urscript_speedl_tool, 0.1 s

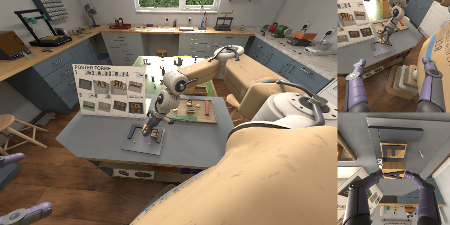R -111 483 339, -47 88 7, -15 0 -99, 45, tips 0 -31 146, 0 30 147. L -227 199 42, 49 63 61, 84 -16 -51, 126, tips 0 75 146, 0 -74 147. Base. Head -42 47. Camera 545, 0 73 68, 100 0 0

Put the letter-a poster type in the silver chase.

speedl(in_tool([0.010, 0.001, 0.011, 0.04, 0.01, 0.08]), a=5) # right
rq_move(195) # right
set_thumb([0.000, 0.000, 0.000]) # right
set_index([0.000, 0.000, 0.000]) # right
speedl(in_tool([0.000, 0.000, 0.000, 0.00, 0.00, 0.00]), a=5) # left
rq_move(0) # left
set_thumb([0.000, 0.000, 0.000]) # left
set_index([0.000, 0.000, 0.000]) # left
set_base([0.000, 0.000, 0.00])
set_head([0.00, 0.00])
